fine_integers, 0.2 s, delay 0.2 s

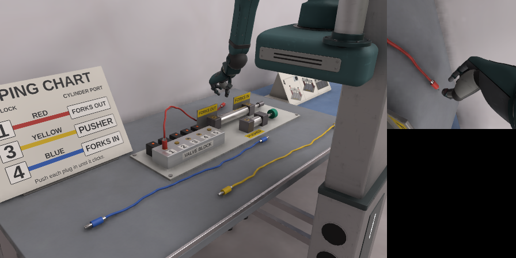R 575 -306 914, 5 -53 -85, 99 10 -1, 13, tips 15 27 124, 15 67 126, 7 44 74. Base. Camera -290 907 1403, 59 -70 -41, -76 -65 1
57511,-30625,91402,17930,19947,-5223,1304,1513,2714,12419,1503,6665,12558,667,4371,7380,0,0,0

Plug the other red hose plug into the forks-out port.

57533,-30670,90796,17724,19871,-5318,1317,1492,2658,12416,1466,6662,12550,660,4349,7315,-1,0,-4
